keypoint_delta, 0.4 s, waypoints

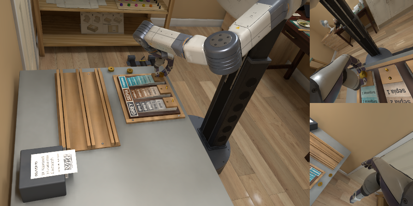R -47 373 1086, 0 100 0, -95 0 -30, 96, tips 15 -12 123, 21 106 124, 4 106 125, -13 107 122, -28 104 102. L 145 682 943, 0 100 1, -83 0 -56, 19, tips 15 -29 124, 24 -63 125, 7 -63 125, -10 -42 56, -22 -42 51. Camera 731, 11 67 74, 99 -17 0

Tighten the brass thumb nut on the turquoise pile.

R501500501499499499499499499 L501500502508499526491499468t501485495i498509497m500506497r500499500l501500500
